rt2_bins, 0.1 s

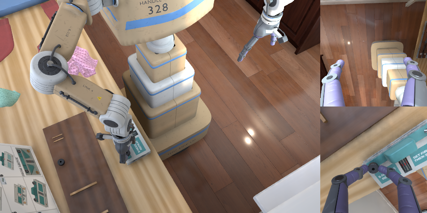R 392 -366 777, -1 -1 -100, -80 60 0, 19, tips 0 -19 145, 0 17 146. L 357 200 972, 0 0 -100, 0 -100 0, 126, tips 0 75 146, 0 -74 147. Base. Camera 797 -446 1778, -44 24 -86, 50 87 -1

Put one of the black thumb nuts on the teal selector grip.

0 128 128 127 128 128 128 245 128 128 128 128 128 128 128 128 128 128 128 128 0 128 128 128 128 128 128 128 128 128
